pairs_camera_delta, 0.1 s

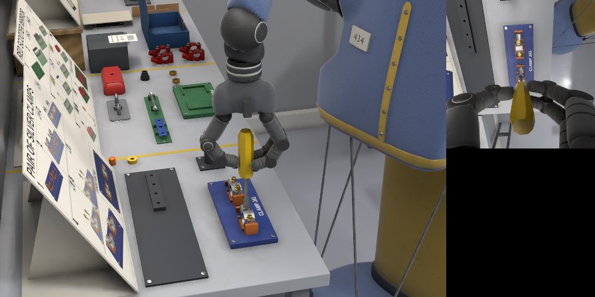R 40 31 1327, 2 87 49, 100 -6 7, 18, tips 0 -21 158, 15 19 160, -15 19 160. Base. Camera 813, -2 -87 -49

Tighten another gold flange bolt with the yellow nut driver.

position x=+0 y=+1 z=+1 rotation rx=+0.4 ry=+21.4 rz=+11.8 grip=-15 thumb thumb_x=+0 thumb_y=+3 thumb_z=-2 index index_x=+0 index_y=-4 index_z=-1 middle middle_x=+0 middle_y=-4 middle_z=-2 | base forward=+0 left=+0 turn_left=+0.0
